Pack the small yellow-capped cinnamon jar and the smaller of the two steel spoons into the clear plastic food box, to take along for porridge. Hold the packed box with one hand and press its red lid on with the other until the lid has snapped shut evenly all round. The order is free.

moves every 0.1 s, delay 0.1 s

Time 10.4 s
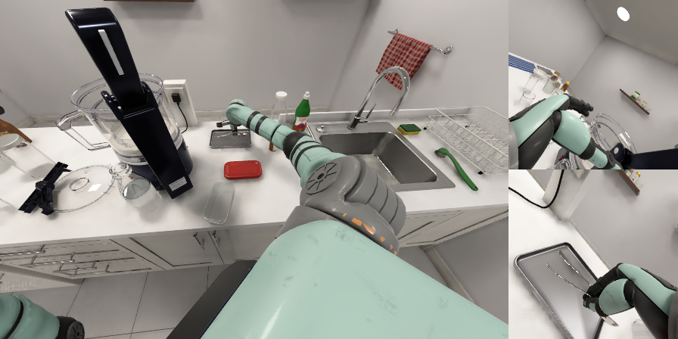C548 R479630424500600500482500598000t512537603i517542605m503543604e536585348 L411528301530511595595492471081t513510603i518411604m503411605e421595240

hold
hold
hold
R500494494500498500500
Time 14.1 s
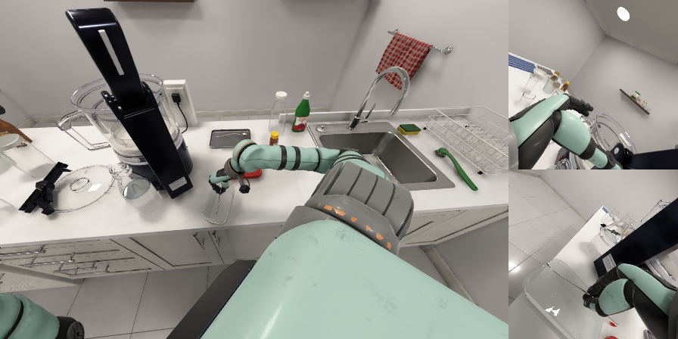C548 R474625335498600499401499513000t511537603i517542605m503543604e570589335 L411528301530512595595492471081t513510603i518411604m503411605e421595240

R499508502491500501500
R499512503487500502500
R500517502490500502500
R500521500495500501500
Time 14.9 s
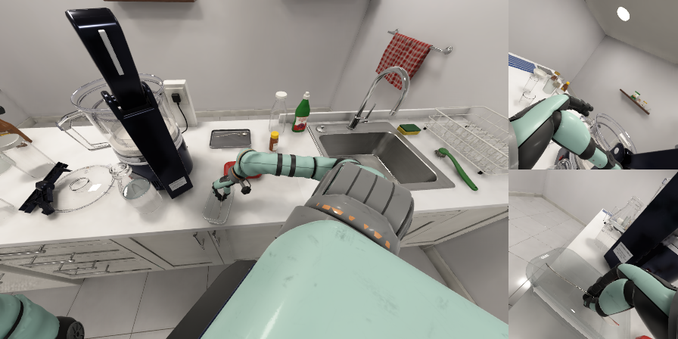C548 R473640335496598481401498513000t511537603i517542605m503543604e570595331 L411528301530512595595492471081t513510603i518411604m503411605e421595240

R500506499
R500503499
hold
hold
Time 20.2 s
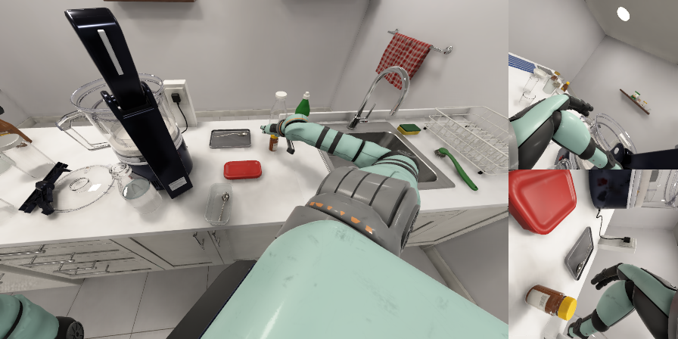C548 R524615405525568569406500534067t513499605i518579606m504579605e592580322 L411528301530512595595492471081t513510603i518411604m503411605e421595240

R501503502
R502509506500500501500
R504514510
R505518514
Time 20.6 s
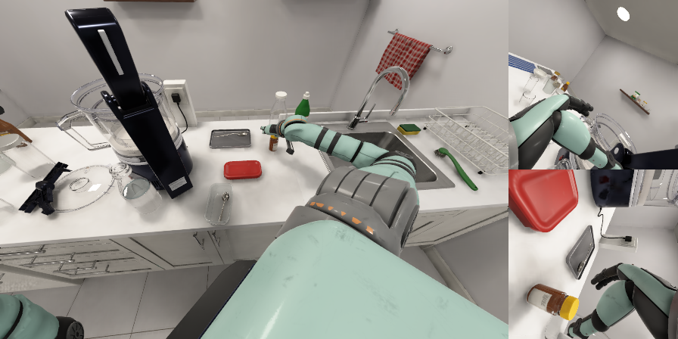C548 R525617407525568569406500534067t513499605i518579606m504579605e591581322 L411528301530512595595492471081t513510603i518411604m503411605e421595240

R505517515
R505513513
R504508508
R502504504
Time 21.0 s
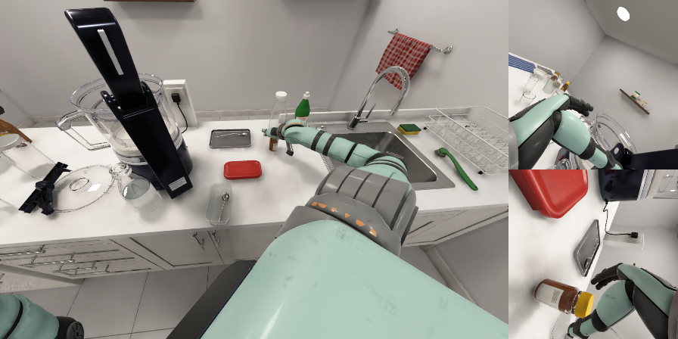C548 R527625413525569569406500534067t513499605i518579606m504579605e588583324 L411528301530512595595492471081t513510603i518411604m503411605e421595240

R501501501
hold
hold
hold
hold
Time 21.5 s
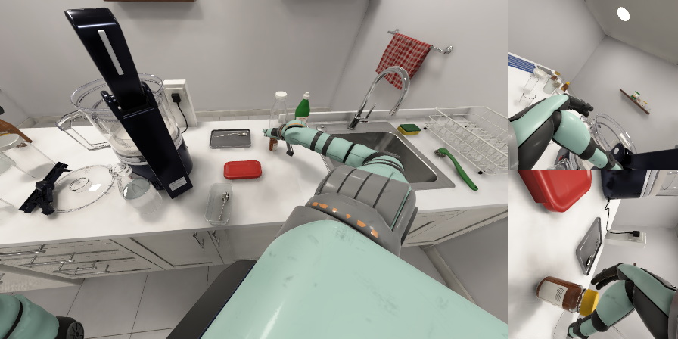C548 R527627415525568569406500534067t513499605i518579606m504579605e587583325 L411528301530512595595492471081t513510603i518411604m503411605e421595240

Rt500504500i500497500m500495500
hold
Ri500497500m500495500
Rt500504500i500497500m500495500
Rt500504500i500497500m500495500
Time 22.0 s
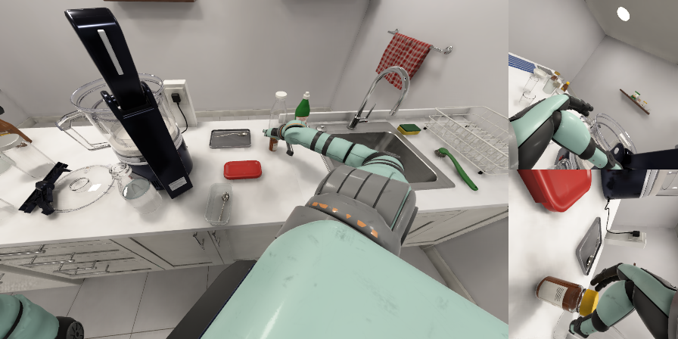C548 R527626415525568569406500534060t513503605i518576606m504574605e587583325 L411528301530512595595492471081t513510603i518411604m503411605e421595240

Ri500496500m500495500
Rt500504500m500495500
Ri500496500m500495500
Rt500503500i500496500m500495500
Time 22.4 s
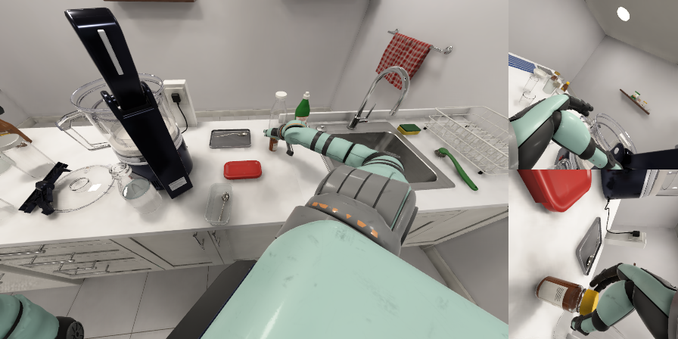C548 R527627415525568569406500534050t513507605i517572606m504568605e587583325 L411528301530512595595492471081t513510603i518411604m503411605e421595240

Rt500504500i500496500m500495500
Ri500496500m500495500
Rt500504500i500495500m500495500
Rt500504500i500495500m500494500
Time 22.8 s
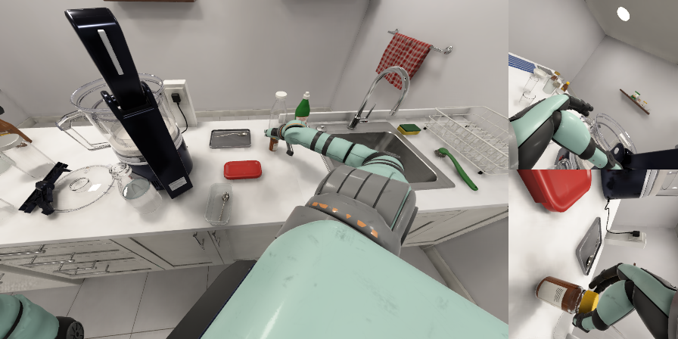C548 R527626415525568569406500534042t513511605i517567606m504562606e587583325 L411528301530512595595492471081t513510603i518411604m503411605e421595240

Rt500504500i500495500m500494500
Rt499500500i500494500m500499500
Ri500494500
Ri500494500m500501499
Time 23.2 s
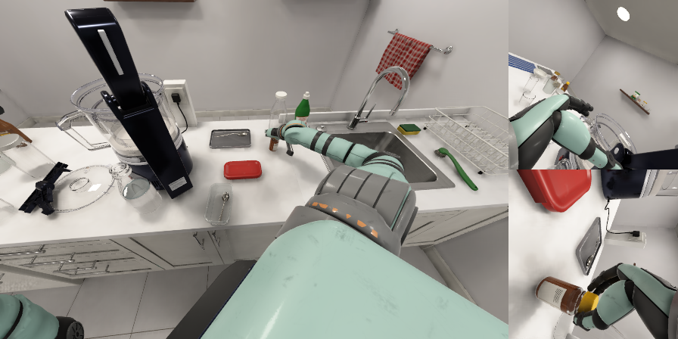C548 R527626415525568569406500534036t513512605i517561606m504560606e587583325 L411528301530512595595492471081t513510603i518411604m503411605e421595240

Ri500494499
Rt500505499i500496499m500497499
Rt501515498i500492498m500494499
Rt502522496i500489497m500492498
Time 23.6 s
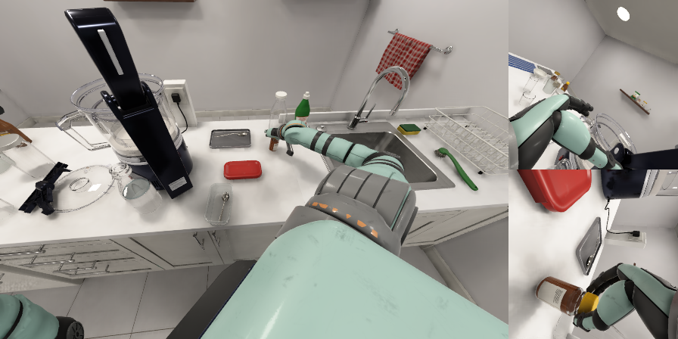C548 R527627415525568569406500534034t512512605i517557605m504559605e587583325 L411528301530512595595492471081t513510603i518411604m503411605e421595240

Rt502522495i500488496
Rt502522495i499486496m500491497
Rt501522495i499486496m500490497
Rt501522495i499486496
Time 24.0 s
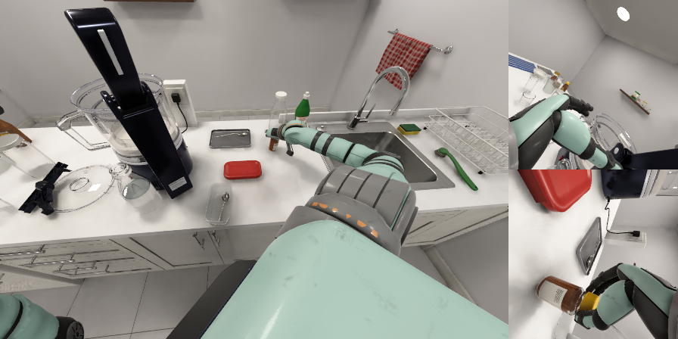C548 R527627415525568569406500534030t513514604i518556605m503559605e587583325 L411528301530512595595492471081t513510603i518411604m503411605e421595240

Rt501523494
Rt502524494
Rm501490497
Rt502525493i499486495
hold
R501497498t501526493m501489496
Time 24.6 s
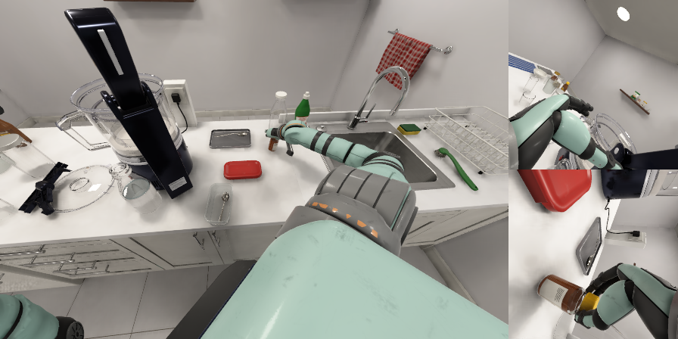C548 R527627415525568569406500534029t513515604i518555605m503558605e587583325 L411528301530512595595492471081t513510603i518411604m503411605e421595240

Ri499485495
hold
Rt502527492
R500496498t502528492i498484494m501488496
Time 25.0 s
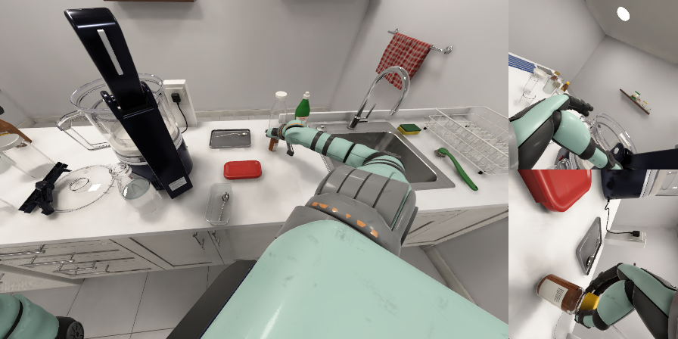C548 R528626415525568569406500534029t513515605i519554605m503559606e587583325 L411528301530512595595492471081t513510603i518411604m503411605e421595240

R500489498
R499480497
R497467495499500500500
R494458490496499501500
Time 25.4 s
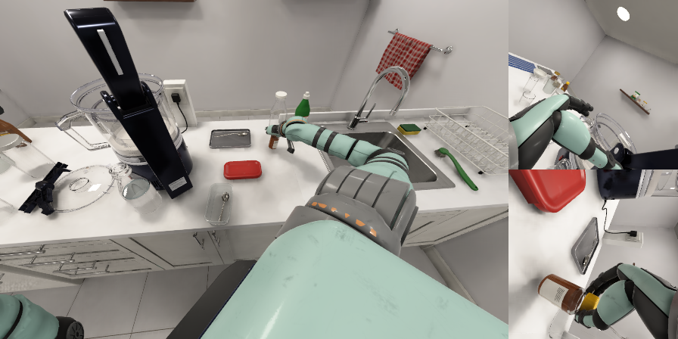C548 R527621414525569568406500534029t513515605i517554605m503558606e588581325 L411528301530512595595492471081t513510603i518411604m503411605e421595240

R486465478489498502500
R478477467484497503500
R474487462481496503500
R473494462480496504500
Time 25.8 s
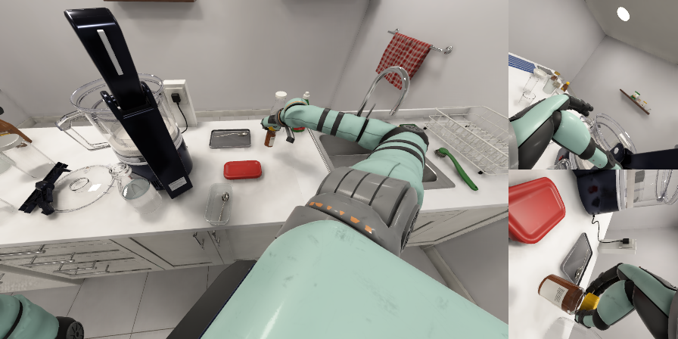C548 R520609404520580556405502530029t513515605i517554605m503558606e591566329 L411528301530511595595492471081t513510603i518411604m503411605e420595240

R474497462480496504500e493481510
R474497461479496504500e490485511
R474496461479496504500
R473496461480496504500
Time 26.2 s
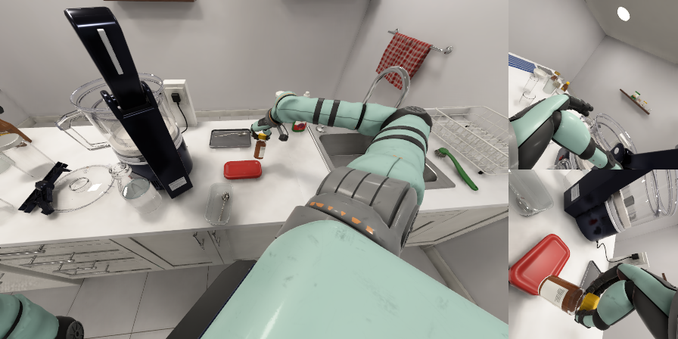C548 R508609387513594531403505524029t513515605i517554605m503558606e589556333 L411528301530512595595492471081t513510603i518411604m503411605e421595240

R473497461480496504500
R474497461479495504500
R474498462479495504500
R473498462479496504500
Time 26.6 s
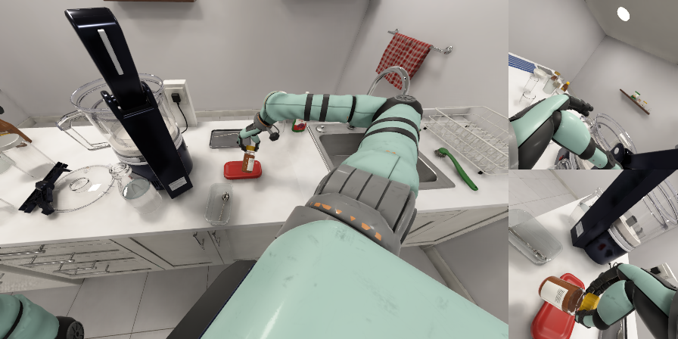C548 R496608370507600502401506515029t513515605i517554605m503558606e584552338 L411528301530512595595492471081t513510603i518411604m503411605e421595240

R473498462479496504500
R473498462480496504500
R473498461480496504500
R473498461479496504500
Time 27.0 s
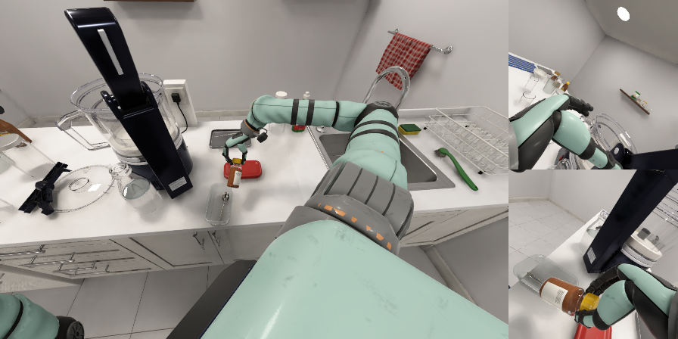C548 R485609353503596473400505508029t513515605i517554605m503558605e577558342 L411528301530512595595492471081t513510603i518411604m503411605e421595240

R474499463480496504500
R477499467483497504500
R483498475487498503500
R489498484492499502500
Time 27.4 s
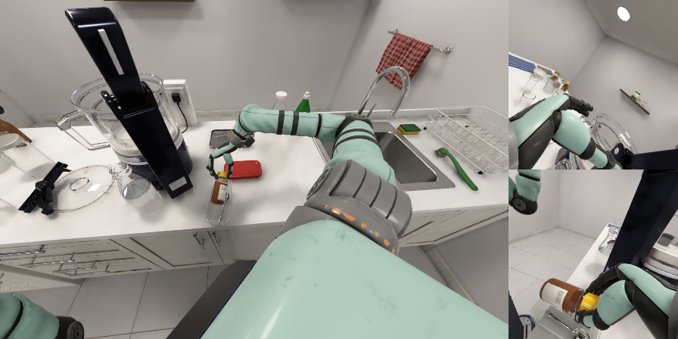C548 R474609338500586449400501502029t513515605i517554605m503558605e569569345 L411528301530512595595492471081t513510603i518411604m503411605e421595240

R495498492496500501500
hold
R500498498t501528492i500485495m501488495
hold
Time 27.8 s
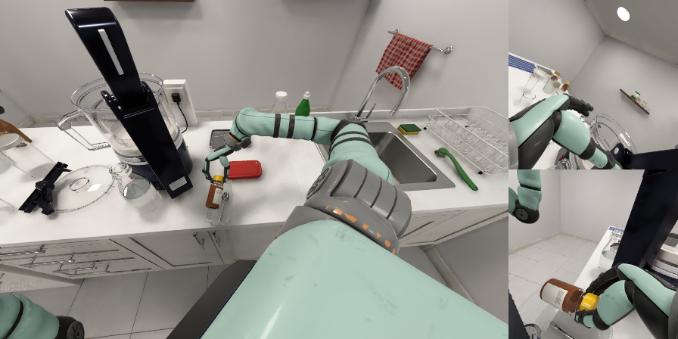C548 R472608335499583444400500501029t513515605i517554605m503558605e567572346 L411528301530512595595492471081t513510603i518411604m503411605e421595240

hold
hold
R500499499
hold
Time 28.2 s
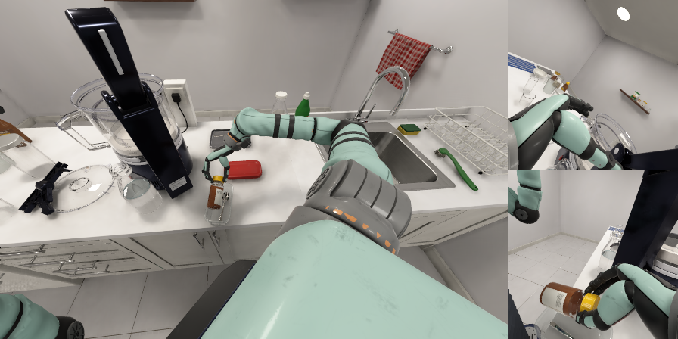C548 R472608335499583444400500501028t511515604i519552605m503558605e567572346 L411528301530512595595492471081t513510603i518411604m503411605e421595240

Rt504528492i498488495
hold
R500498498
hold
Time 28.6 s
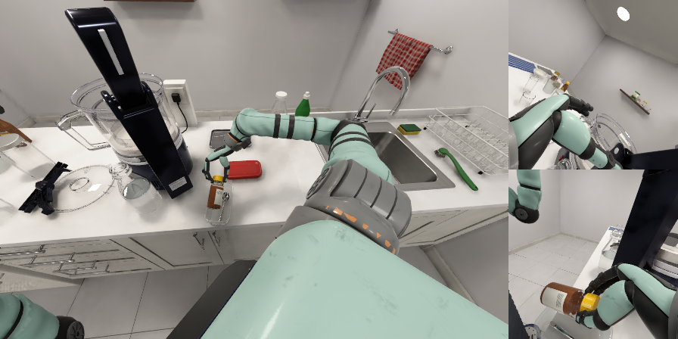C548 R472609335499583444400500501028t511515604i519553605m503558605e567572345 L411528301530512595595492471081t513510603i518411604m503411605e421595240

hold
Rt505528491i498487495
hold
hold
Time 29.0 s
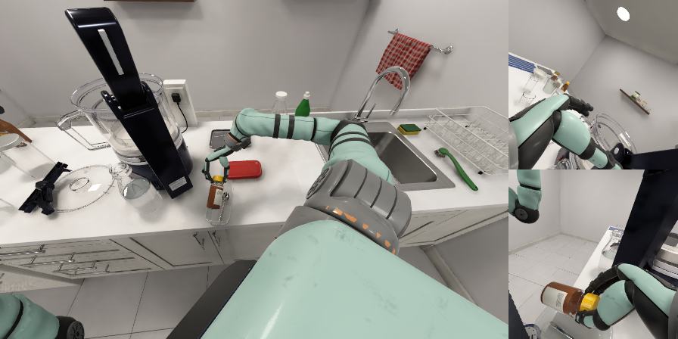C548 R472609335499583444400500501028t512515604i518553605m503558605e567572345 L411528301530512595595492471081t513510603i518411604m503411605e421595240

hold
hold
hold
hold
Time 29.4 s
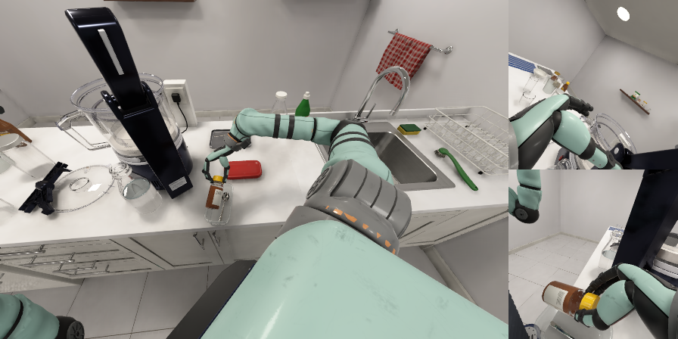C548 R472609335499583444400500501028t514515604i518553605m503558605e567572345 L411528301530512595595492471081t513510603i518411604m503411605e421595240

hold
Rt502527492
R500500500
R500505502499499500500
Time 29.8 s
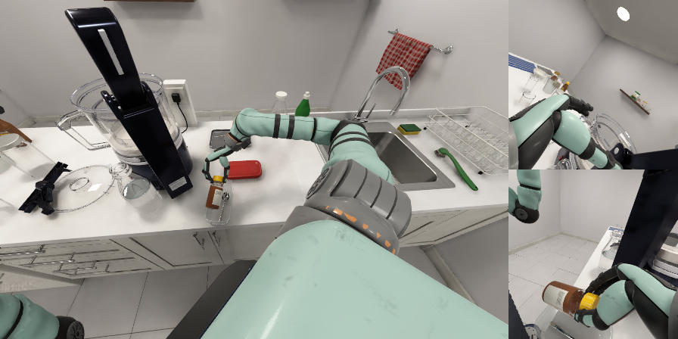C548 R472609335499583444400500501028t514515604i518553605m503558605e567572345 L411528301530512595595492471081t513510603i518411604m503411605e421595240

R501511504
R501519508499500500500
R501525509
R501527507499500500500e495521493
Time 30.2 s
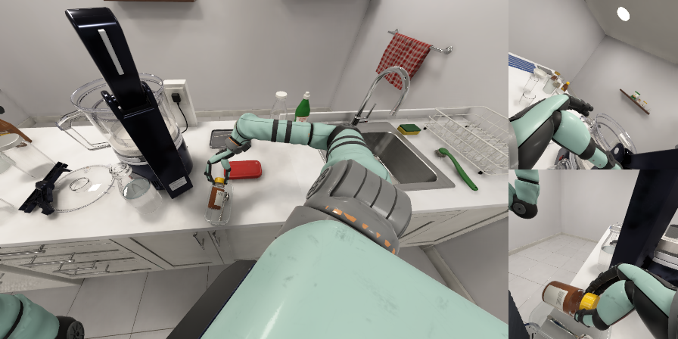C548 R472616338500582443400500501028t514515604i518553605m503558605e566576345 L411528301530512595595492471081t513510603i518411604m503411605e421595240

R501528504
R501529501t501527492m501487496
R501526499
R500519499
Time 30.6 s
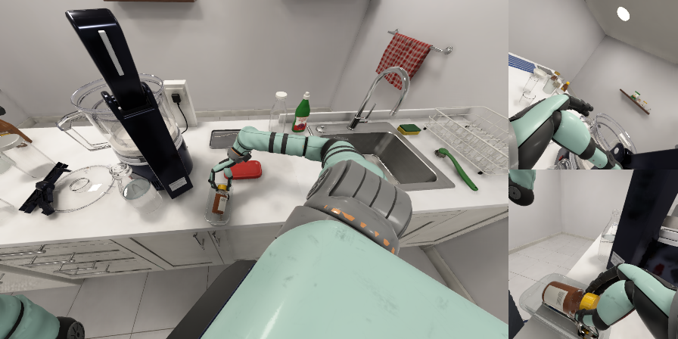C548 R473630340500581442400500500028t514515604i518553605m503558605e563585342 L411529301530512595595492471081t513510603i518411604m503411605e421595240

R500513499
R500507499
R500503500
hold
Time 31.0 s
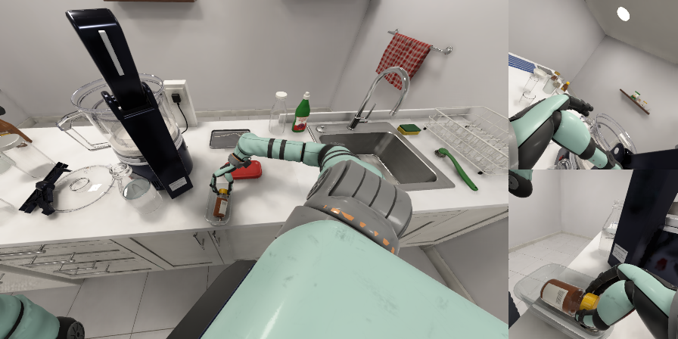C548 R472635341500582442400500500028t513515604i518553605m503558605e562589340 L411529301530512595595492471081t513510603i518411604m503411605e421595240

hold
hold
hold
hold
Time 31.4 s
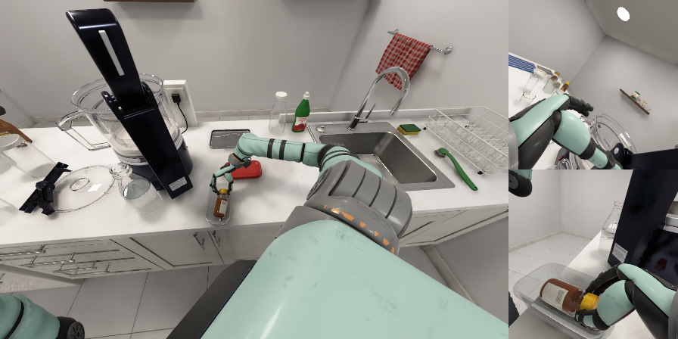C548 R472636341500582442400500500028t513515604i518553605m503558605e562589340 L411529301530512595595492471081t513510603i518411604m503411605e421595240

Rt500515497i499492498m501492498
Rt500501500i500499500m500499500
Rt500499500i500501500m500501500
Rt500499500i500501500m500502500
Rt500499500i500501500m500503500
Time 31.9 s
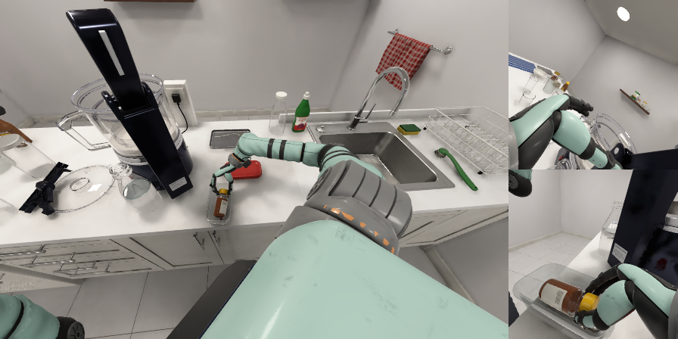C548 R472635341500582442400500500031t513513605i518556606m503559605e562589340 L411529301530512595595492471081t513510603i518411604m503411605e421595240

Rt500498500i500501500m500503500
Rt500493499i500511499m500509499
Rt500490500i499515499m500513500
Rt500489500i499514499m500514500
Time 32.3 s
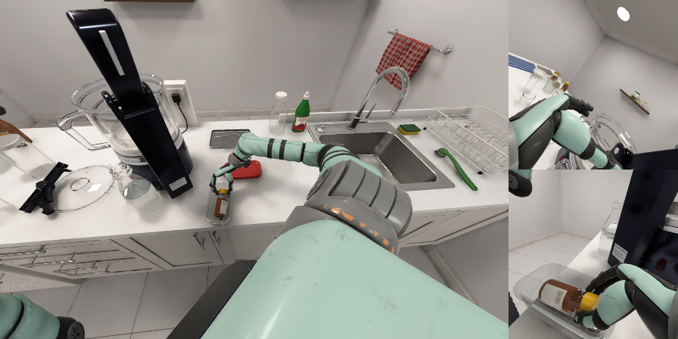C548 R472635341500582442400500500033t513514604i518559606m504561605e562589340 L411529301530512595595492471081t513510603i518411604m503411605e421595240

Rt500488500i499505500m499515500
R500500498t499487499m499516499
Rt499486499i500498500m499516499
Rt498484499m499517500
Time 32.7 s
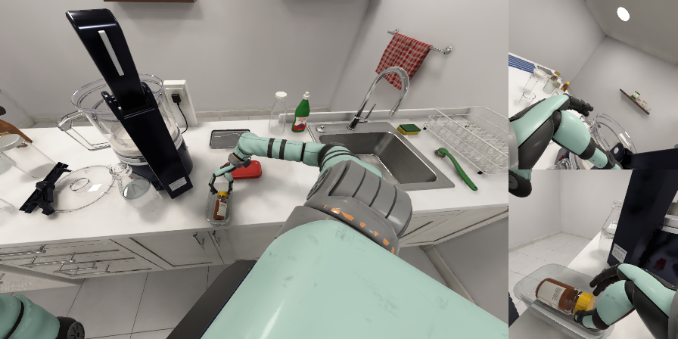C548 R472635341499582442400500501040t514515604i517571605m504563604e562589340 L411529301530512595595492471081t513510603i518411604m503411605e421595240

Rt498482500m499518501
Rt498481500m498519501
Rt498479499m498520501
Rt498478498m498521500
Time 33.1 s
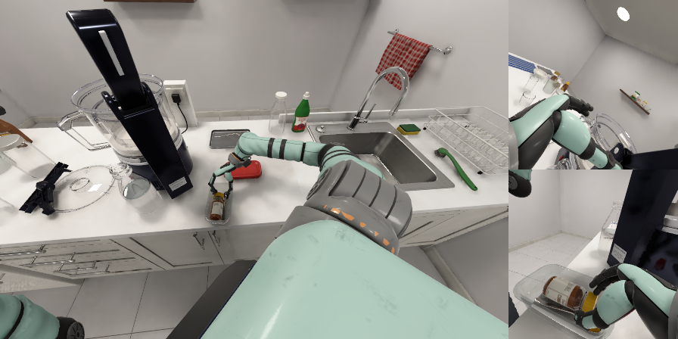C548 R472635341499582442400500501040t514515604i517570605m504564604e562589341 L411529301530512595595492471081t513510603i518411604m503411605e421595240

Rt498477498m498522500
R500501498t497475498m498523500
R500498498t498488500m499511501
R500495498t499494500i500496500m500504500
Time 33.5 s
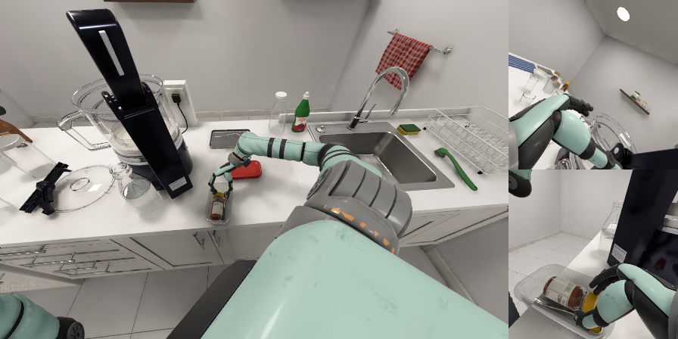C548 R472635341500582442400500501040t514515604i517570605m504565605e562588341 L411529301530512595595492471081t513510603i518411604m503411605e421595240

R500492498t500503500i500492500m500500499
R500483498t501512498i500488499m500496499
R500470498t500497500i500503501m500502501
R500464498i500507500m500503501
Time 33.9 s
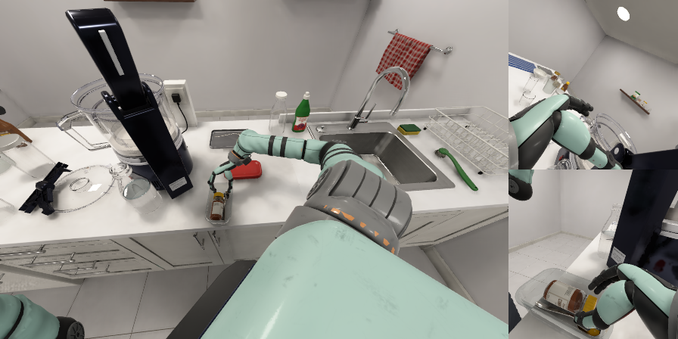C548 R473631341500582442400500501036t513516605i517563605m503566604e563586341 L411529301530512595595492471081t513510603i518411604m503411605e421595240

R500468498
R500478498
Ri500501500
R500497499
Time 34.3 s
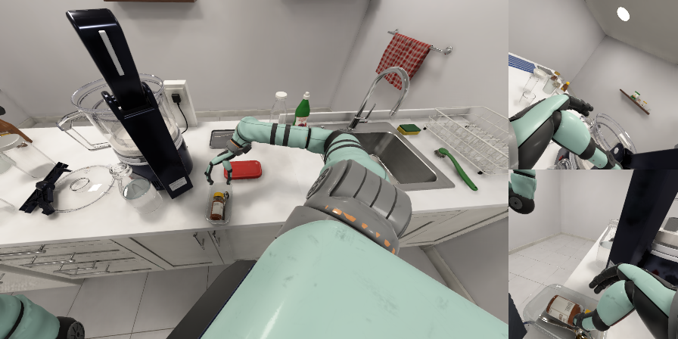C548 R472618341500582443400500501046t513510605i518569605m503569605e565579344 L411528301530511595595492471081t513510603i518411604m503411605e421595240

hold
hold
R503497503501502500500t500495500i500505500m500505500 L506507497499500500500e497506493
R507495509501506500500t500490500i500510500m500510500 L513518497498499501500e493512483
